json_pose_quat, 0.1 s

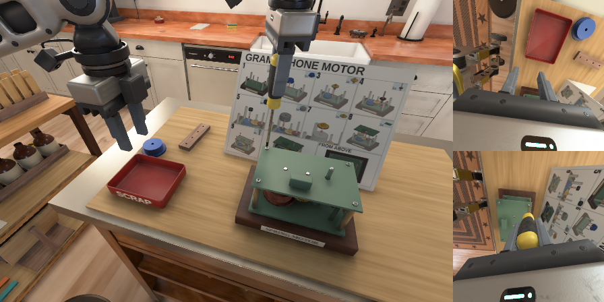R 508 55 291, 0 0 -100, 94 34 0, 29. L 360 284 223, 0 0 -100, 100 2 0, 38. Base. Head 18 41. Camera 120 26 455, 72 24 -66, 31 -95 0
{"right": {"position": [0.508, 0.055, 0.291], "rotation": [0.000, 0.576, 0.817, 0.002], "gripper": 0.029}, "left": {"position": [0.360, 0.284, 0.223], "rotation": [0.002, 0.701, 0.713, -0.001], "gripper": 0.038}, "base": [0.000, 0.000, 0.000], "head": [0.317, 0.715]}

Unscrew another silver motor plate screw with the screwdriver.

{"right": {"rotation": [0.000, 0.584, 0.812, 0.002], "gripper": 0.019}}
